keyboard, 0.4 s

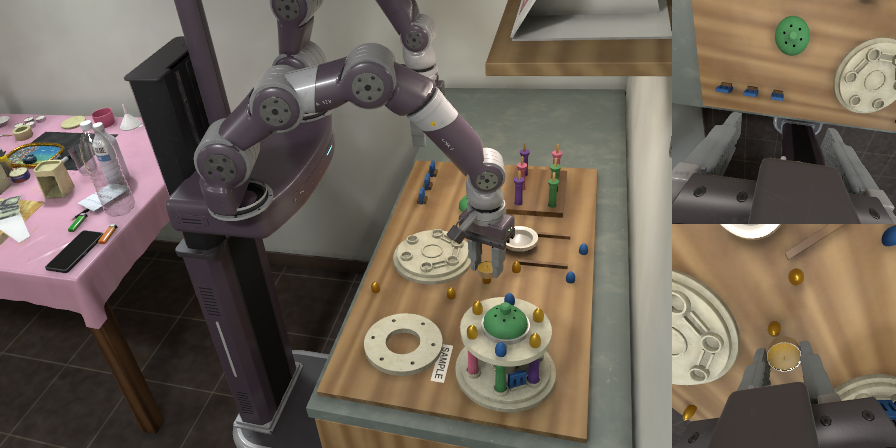R 178 872 1008, 0 100 -1, 80 0 -60, 37. L 99 722 1323, 0 100 0, -35 0 -94, 94. Base. Camera 944, -8 58 81, 99 14 0

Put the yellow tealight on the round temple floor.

R> a66 r9 w73 q9 x3
